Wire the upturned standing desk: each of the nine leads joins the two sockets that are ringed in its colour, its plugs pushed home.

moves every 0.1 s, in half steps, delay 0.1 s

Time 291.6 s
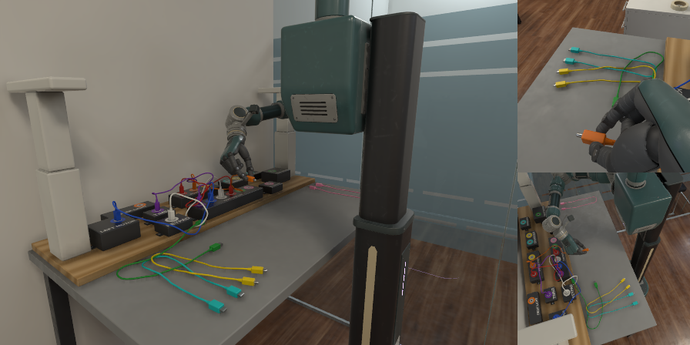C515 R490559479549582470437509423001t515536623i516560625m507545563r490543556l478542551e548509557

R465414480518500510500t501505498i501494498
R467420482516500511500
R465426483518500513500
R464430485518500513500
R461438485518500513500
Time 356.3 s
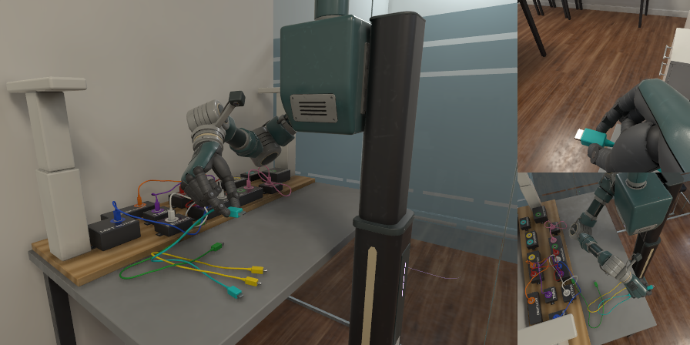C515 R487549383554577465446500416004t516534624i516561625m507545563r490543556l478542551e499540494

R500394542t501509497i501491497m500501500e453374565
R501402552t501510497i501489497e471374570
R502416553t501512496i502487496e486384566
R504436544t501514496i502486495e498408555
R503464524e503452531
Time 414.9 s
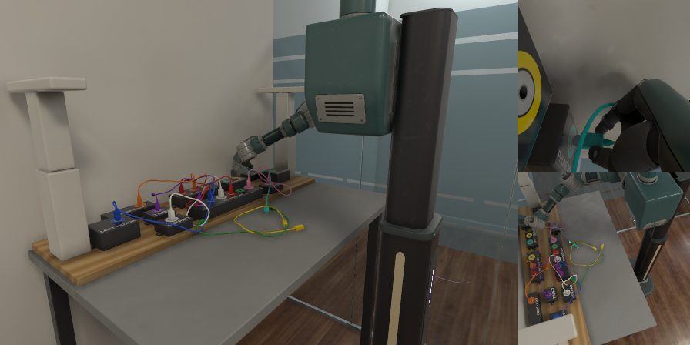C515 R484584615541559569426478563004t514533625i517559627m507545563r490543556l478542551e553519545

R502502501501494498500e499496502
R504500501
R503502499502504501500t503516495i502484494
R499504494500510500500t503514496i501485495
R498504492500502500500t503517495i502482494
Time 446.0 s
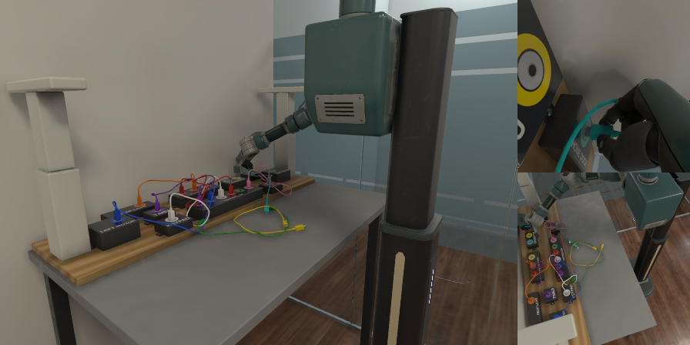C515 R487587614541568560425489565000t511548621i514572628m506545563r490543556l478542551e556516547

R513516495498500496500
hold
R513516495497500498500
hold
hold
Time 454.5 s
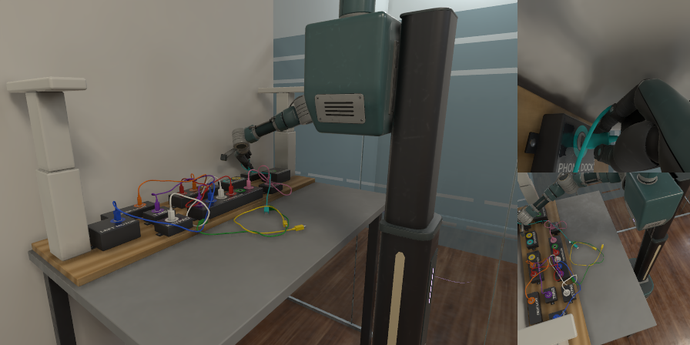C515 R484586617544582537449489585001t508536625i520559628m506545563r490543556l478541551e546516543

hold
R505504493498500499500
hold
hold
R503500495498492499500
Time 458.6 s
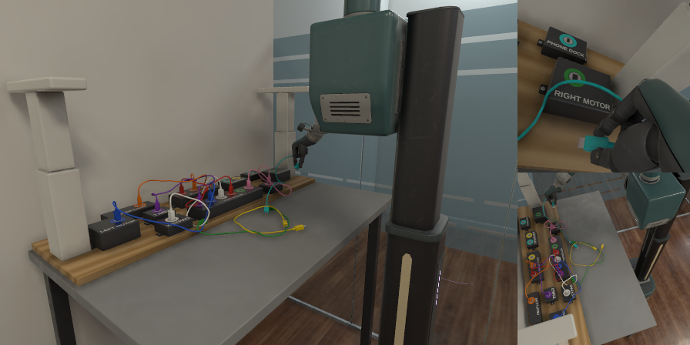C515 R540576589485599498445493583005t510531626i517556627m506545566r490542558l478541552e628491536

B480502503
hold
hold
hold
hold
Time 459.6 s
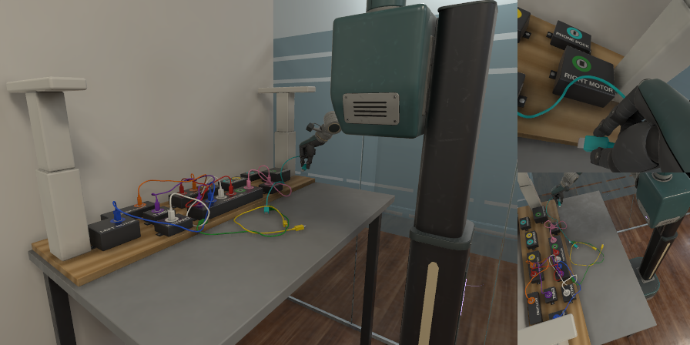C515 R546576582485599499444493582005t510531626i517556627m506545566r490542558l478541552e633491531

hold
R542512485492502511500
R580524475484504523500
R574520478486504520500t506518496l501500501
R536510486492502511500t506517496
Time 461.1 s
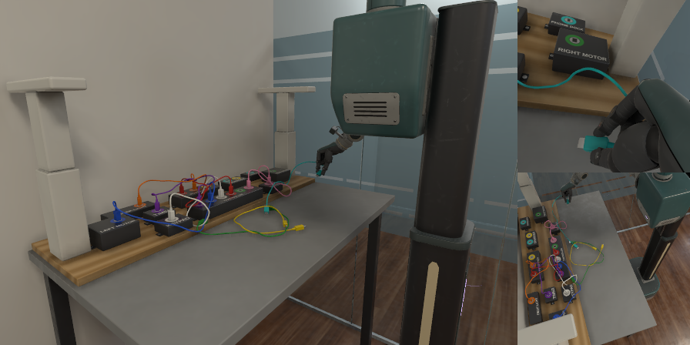C515 R562581578468594488447493585005t510531626i517556627m506545566r490542559l478541553e640484526

R505506489497498505500
R507504490497498505500
R510506490497498505500
R512510486494498505500
R526518479488496514500
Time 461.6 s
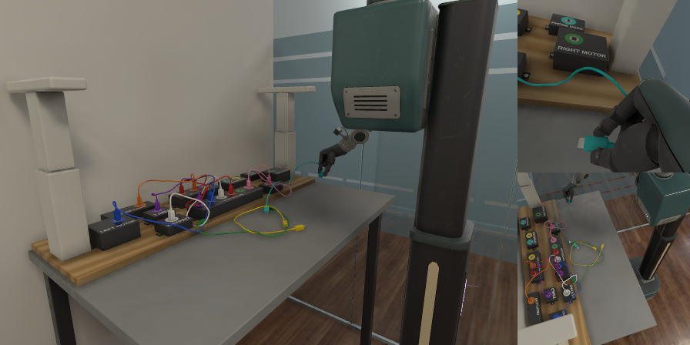C515 R564583577464592485447493585005t510531626i517556627m506545566r490542559l478541553e638482527

R540534467481494521500
R541544458477490523500
R532546457475488522500e494548505
R521548463480490515500
R512550472486492510500e501564496
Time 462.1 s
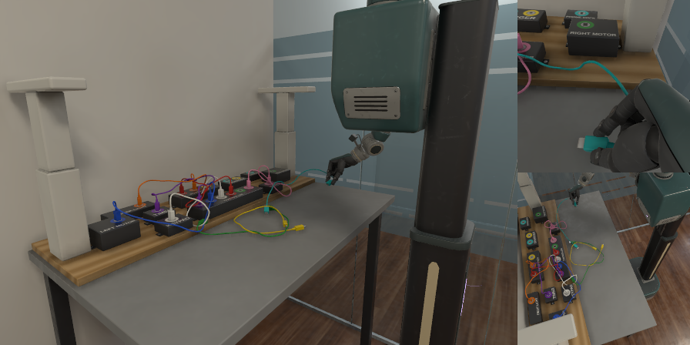C515 R571591569451581468442498582005t510531626i517556627m506545566r490542559l478541553e636487528

R506542485
R505536489496498502500
R505518496
hold
Rt504519495i501487496
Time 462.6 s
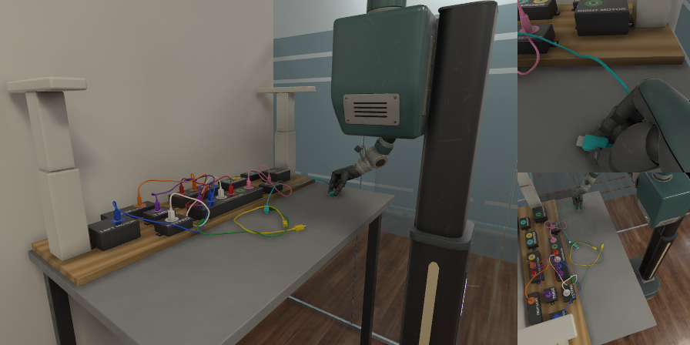C515 R573600566449576461439500580005t512530626i517556627m506545566r490542559l478541553e637498527

Rt503520495i501485495m500500499r500501499l500501499
Rt504522494i502484495m500500498r500501498
Rt504523493i503483494l500501498
Rl500500499
Rt503516496i501490497m500500502r500499501l501499501
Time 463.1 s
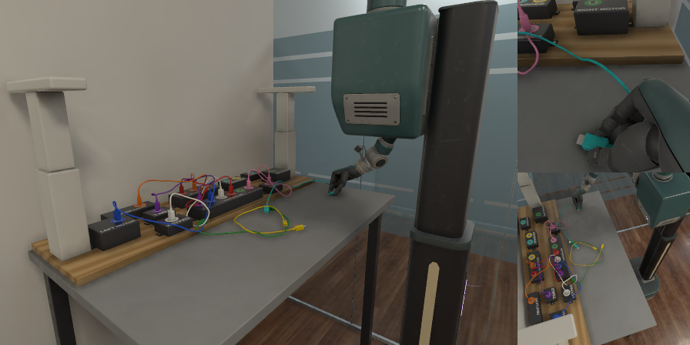C515 R573601566449576461439500579005t513530626i516556627m507545564r490543557l478542552e637498527

R498500496t502502498i500501498m500499507r500500504l501499503
Rt502495498i499509498m500499508r500499505l500499504
Rt501493498i499509497m500498505r500499503l500499503
Rt501494499i499508498m500499503r500500502l501498504
Rt500497500i500503500m500500502r500500502
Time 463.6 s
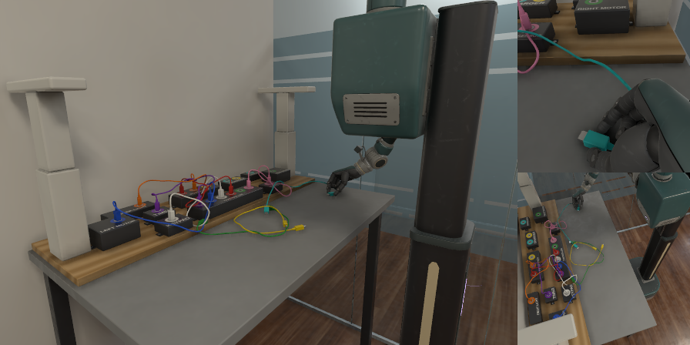C515 R573601566449577461439500579011t515528624i515565625m507543572r490541562l478540555e637498527

Ri500500501r500500502
Rt500501500r500500502l500500502
Rt500501500r500500502
hold
Rr500499501
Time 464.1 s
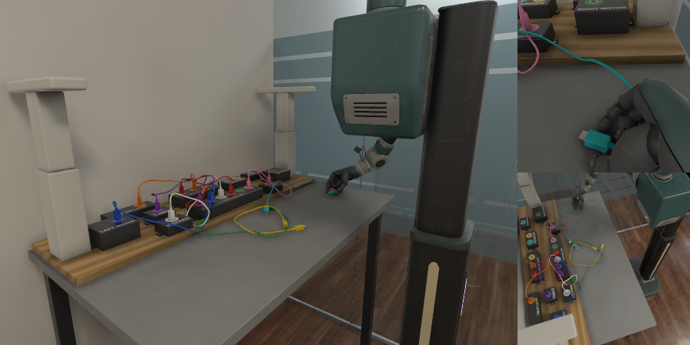C515 R573601566449577461439500580015t515526624i515568625m507543573r490541565l478538559e637498527

R501492498
R501478498
R499462497
R499442494503500499500
R499430494504500498500
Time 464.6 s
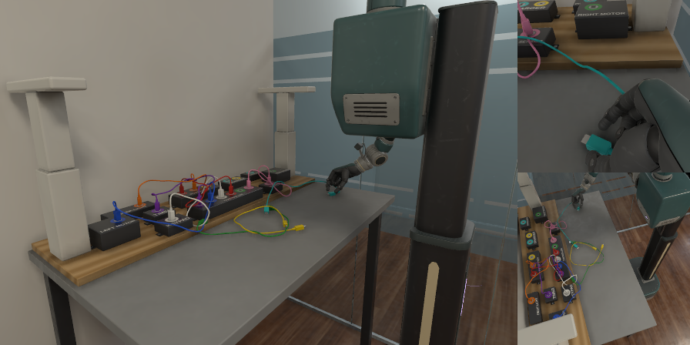C515 R573597566449577461439500580014t515526624i515568625m507543574r490541566l478538560e636494528

R499440494508498491500
R499458494514498483500
R503472495519500477500
R506476495522500472500
R508480496523500470500
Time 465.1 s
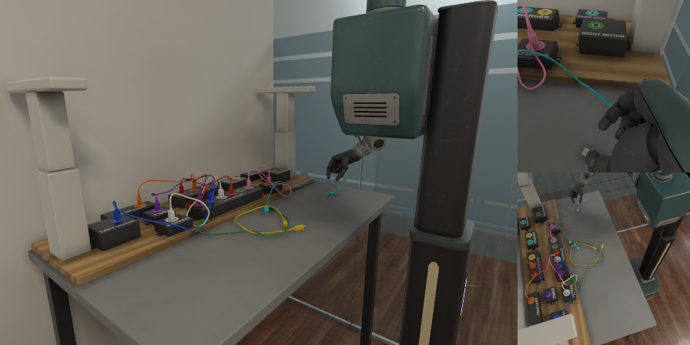C515 R574585565458585469439499580014t515526624i515568625m507543574r490540566l478538560e632474530

R508486496521500473500
R508508496516500480500
R506528495509500487500
R502538494505498493500
R499534494
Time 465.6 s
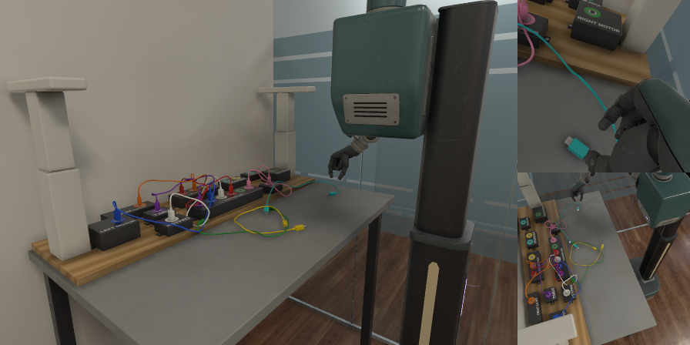C515 R576585566477596483440500580014t515526624i515568625m507543574r490540566l478538560e638472526

R497520493
R496506495
hold
hold
hold
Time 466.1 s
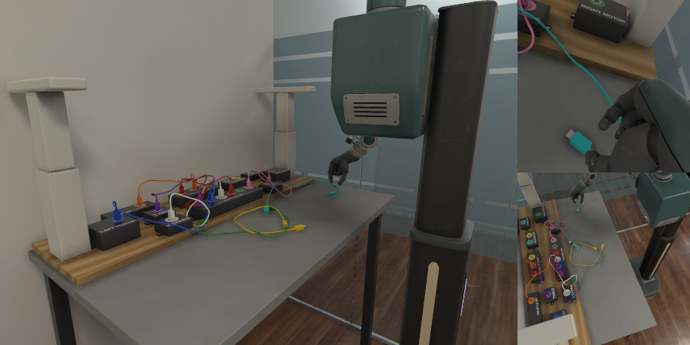C515 R576590566478596483439500579014t515526624i515568625m507543574r490540566l478538560e638477526

hold
R497500493
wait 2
R497502493499502502500
R497510493496506509500
R499518494489512519500
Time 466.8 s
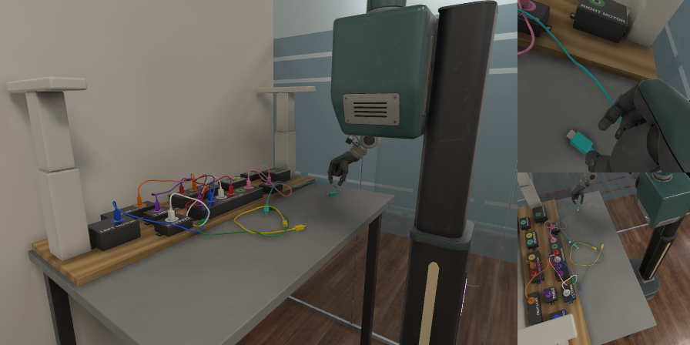C515 R576591566477596483440500580014t515526624i515568625m507543574r490540566l478538560e638477526

R498522496486514524500
R498524496485514526500
R498524496486514524500
R501524496486516524500
R501524496486516524500
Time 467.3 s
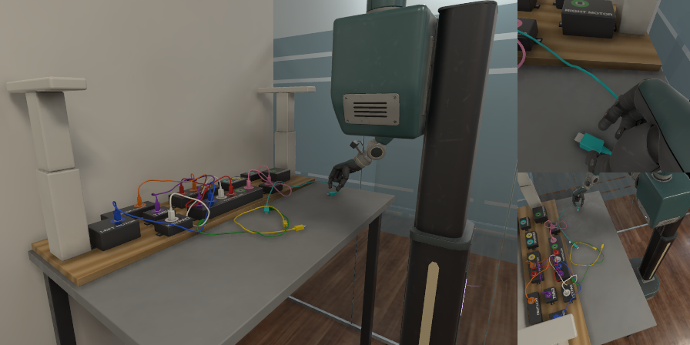C515 R575597566455586475450499587014t515526624i515568625m507543574r490540566l478538560e637485528

R502524497486514524500
R502524497490508515500
R502524497
R499514497
hold
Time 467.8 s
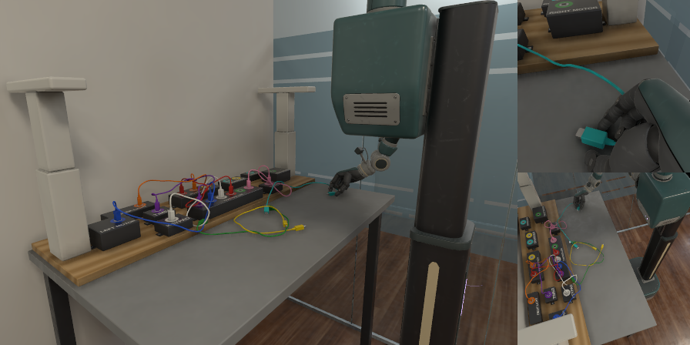C515 R575602566441576473457500590014t517526624i516567625m507543574r490540566l478538560e636494528

Rt498500500
Ri499500500
Rt497500500
hold
R498506499
R497504501t496500500
hold
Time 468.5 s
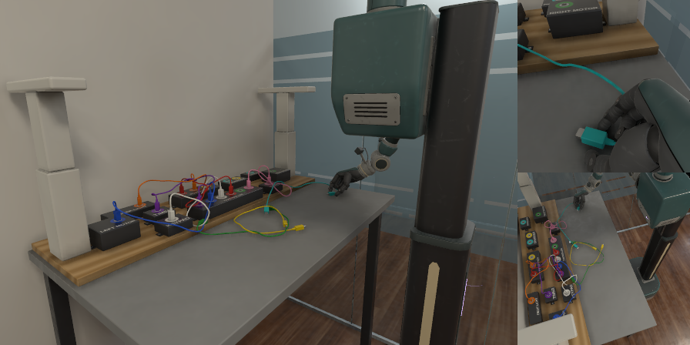C515 R575602566441576473457500590014t517526624i515567625m507543574r490540566l478538560e636495528

Rt496501500
hold
Ri499502501
Rt497504500i499499501
Rt498506500i500496500
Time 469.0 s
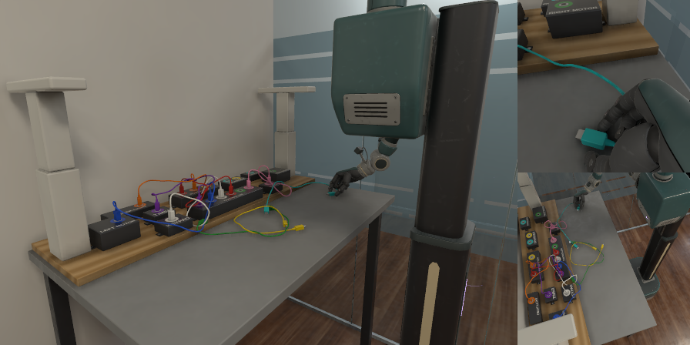C515 R575602566442576472457500590015t516525625i515566625m507543574r490540566l478538560e636494528

Rt499506500i501494500
Rt499506500i501493500
Rt498506500i500494500
Rt498507499i500493499
Rt499507498i501493498
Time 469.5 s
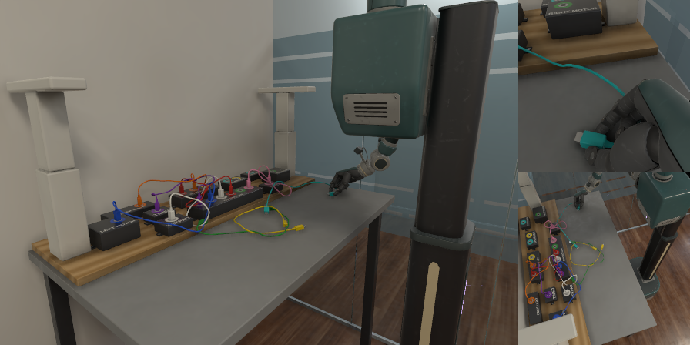C515 R574601566441576473457500590006t517531626i516560626m507543574r490540566l478538560e636495528

Rt500517494i503483494m500500498r500500498l501501498
Rt501525491i505475490m500500497r500500497
Rt501527489i505473488m500500497r500500497l501500497
R501502496m500500497r500500497l501500497
R499492494m500500497r500500497
R497474493t501526490m500500497r500500497l500500498
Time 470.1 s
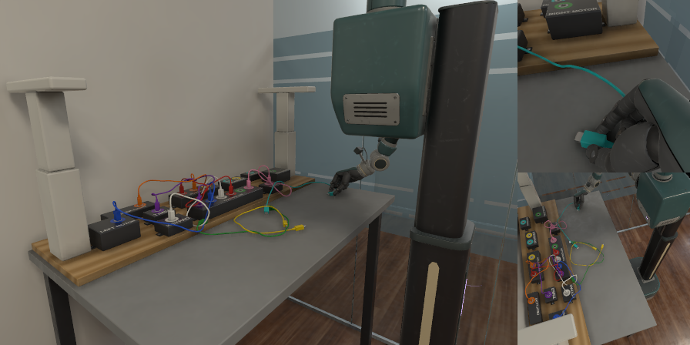C515 R574602566441576473457500590003t517533625i516559626m507543570r490540562l479539556e636495528

R492450497t500523492i504477491m500500497r500500497l500500498
R484430501t500516495i503484494m500500497l500500498
R463416511t500513496i502486495m500500497r500501497l500501498
R441412518m500500497l500501498
R427422525t501515496i501485495m500501498
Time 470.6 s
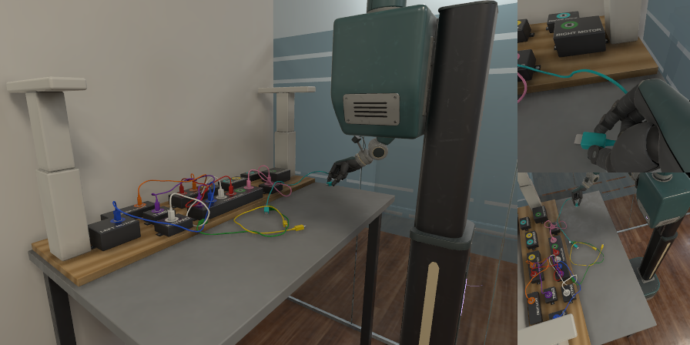C515 R571589567442577473458500591004t515532625i517559626m507543565r490541558l479540553e637483528

R422434528t501514496i501486495r500501499l500501499
R418446531i502486495m500501499
R418456531502502501500r499501499l500501499
R434470525r499501499
R456480518
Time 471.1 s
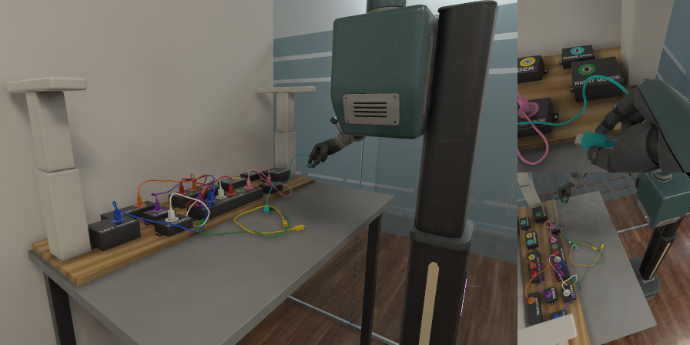C515 R550572575442577472457500590005t515532625i516559626m507545563r490542556l478541551e635480529

R466486513e489516509
R469486513
R469488513
R466488513
R461488514
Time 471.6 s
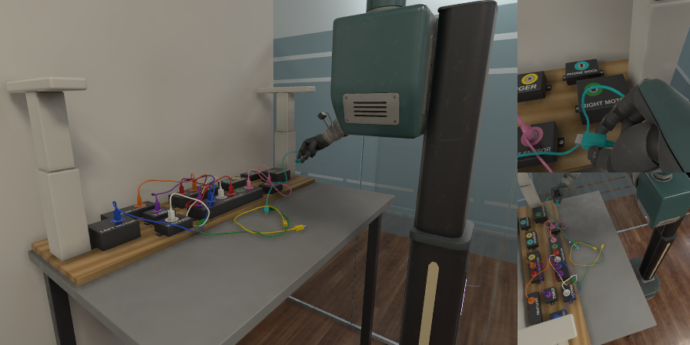C515 R540569580442577473457500590005t515532625i516559626m507545563r490543556l478542551e631483532

R454490517502502501500
R454492514
R473496508
hold
R502496497
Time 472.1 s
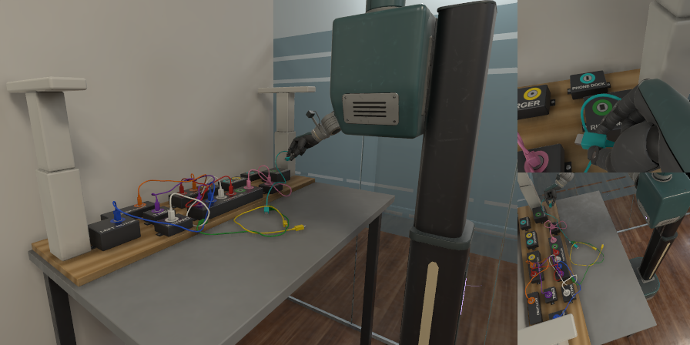C515 R530568584442577473458500591005t515532625i516559626m507545563r490543556l478542551e622482536

hold
hold
hold
R502496497
R504496498
hold
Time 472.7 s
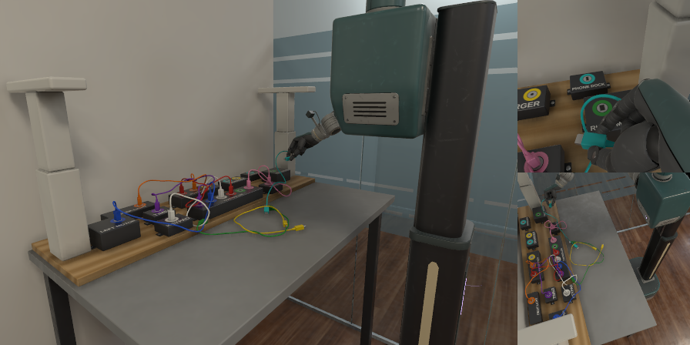C515 R530568584442577473458500591005t515532625i516559626m507545563r490543556l478542551e622482536

hold
hold
R501492498
R503488499
R508484506502506501500
R515484513506514502500
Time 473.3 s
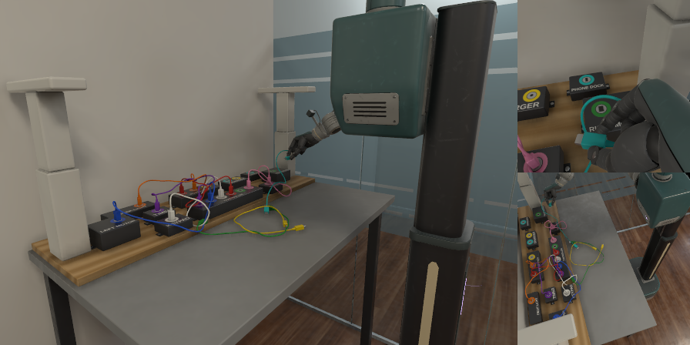C515 R531567585442577473458500591005t515532625i516559626m507545563r490543556l478542551e623481536

R529480525510524502500
R539474535515532503500
R545470541514536505500
R545472541512538504500
R543472540508540503500
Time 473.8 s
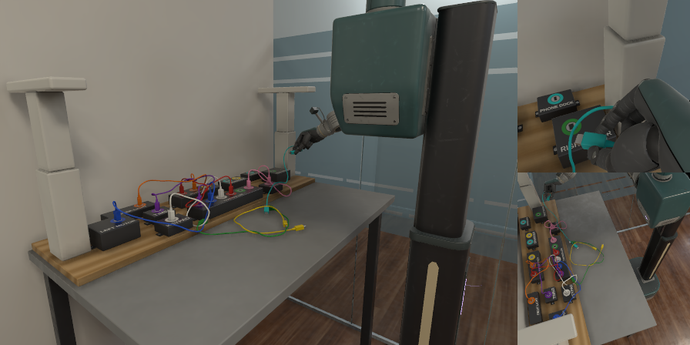C515 R538561594436577494479490597005t515532625i516559626m507545563r490543556l478542551e633488531

R540476537503538502500
R524482524502524501500
hold
hold
hold
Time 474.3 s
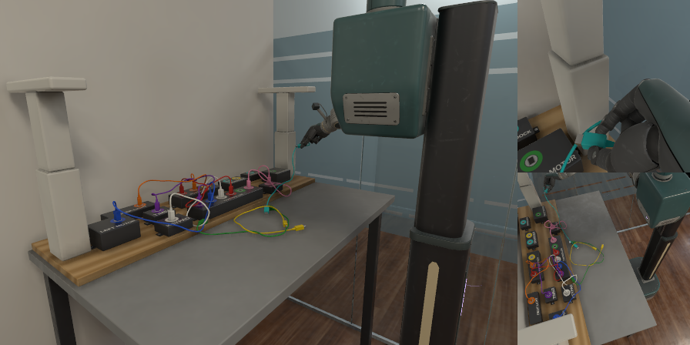C515 R545557603436576513504487599005t515532625i516559626m507545563r490543556l478542551e639497526

hold
B500500501
B500500509
B500500525
B501500544
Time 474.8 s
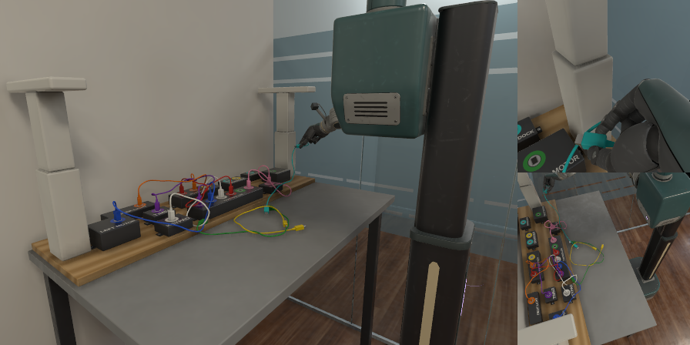C515 R542557602436576512502486599005t515532625i516559626m507545563r490543556l478542551e638497526

B501500558
B501501566
B501501569
B501501566
B500500557
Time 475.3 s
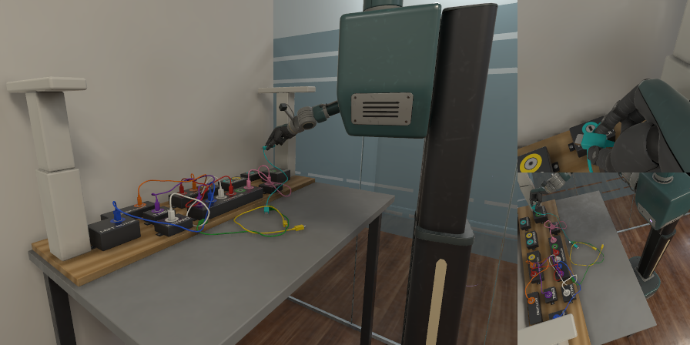C515 R502557591435576497480487597005t515532625i516559626m507545563r490543556l478542551e614497537

B500500543
B500500525
hold
hold
hold
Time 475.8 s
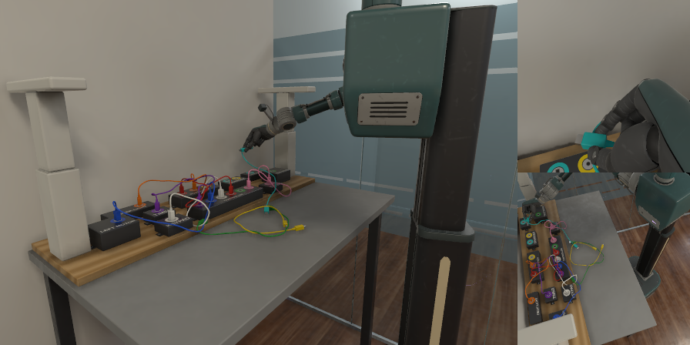C515 R483557582436576490470486594005t515532625i516559626m507545563r490543556l478542551e597497541

hold
hold
R506486519497514501500
R515474542494528501500
R518468554490534500500
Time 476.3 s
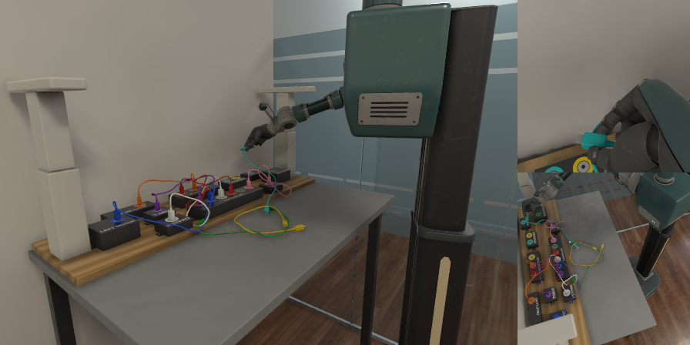C515 R485555585435576494476488596005t515532625i516559626m507545563r490543556l478542551e598497541

R521472554487532498500
R517476546485526497500
R513484534487518498500
R507492517493510500500
R505502506498504499500
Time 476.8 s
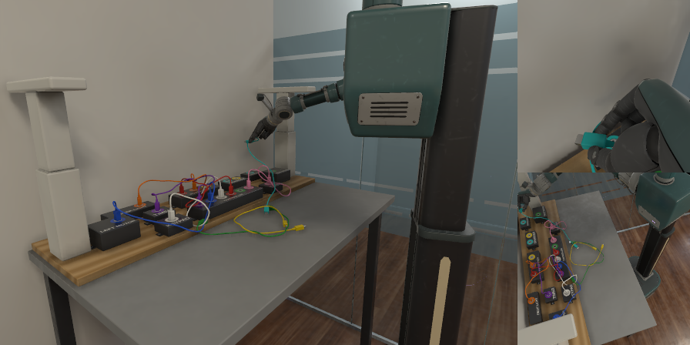C515 R488550598435576499498499600005t515532625i516559626m507545563r490543556l478542551e595493543

hold
hold
hold
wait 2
R503498495
R505498496
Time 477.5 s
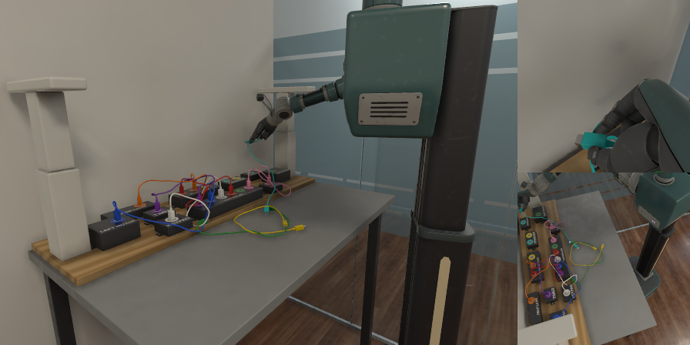C515 R488551598436577500499500600005t515532625i516559626m507545563r490543556l478542551e594492543

hold
R502498497
hold
hold
R502486497
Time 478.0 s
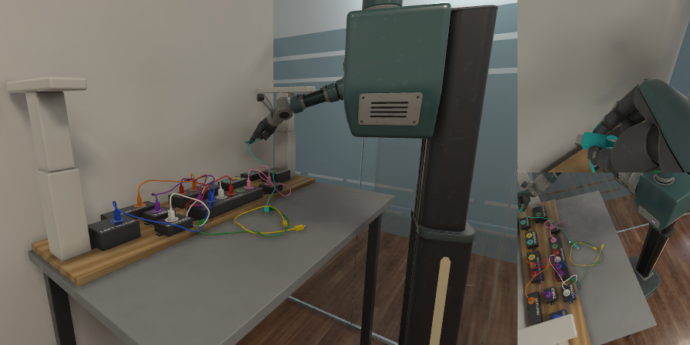C515 R489551598436577500499500600005t515532625i516559626m507545563r490543556l478542551e595492543

R505474496
R517474500501502496500
R533484506502502490500
R556498514506502480500
R577508522509504472500
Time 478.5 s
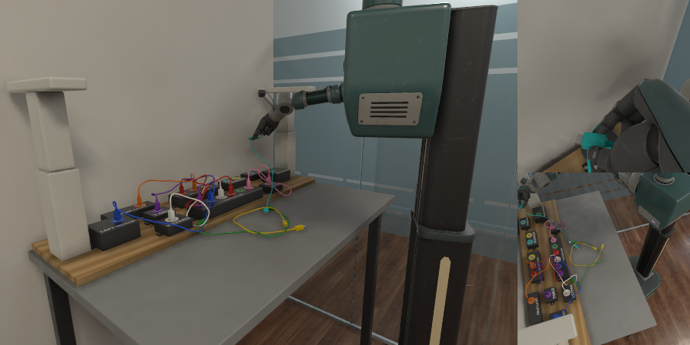C515 R493547600440580501500498600005t515532625i516559626m507545563r490543556l478542551e598498541

R594514526512504469500e535532481
R594514526510504468500t502515495i503485495
R562510516508502479500t501514496i502486496
R523502506t502517495i503484494
R503500499501500498500t502514496i502486495r500501500
